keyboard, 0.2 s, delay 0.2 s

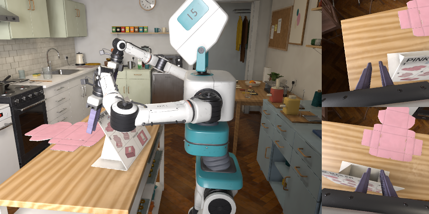R -284 309 1418, -25 97 4, 15 -1 99, 31. L -305 407 1057, -30 95 6, 17 0 98, 25. Base. Camera 640, 0 28 96, 100 0 0

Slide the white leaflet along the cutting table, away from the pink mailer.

R> d34 f33 w23 e1 j2 x30 L> d37 f35 w9 e1 j3 x25
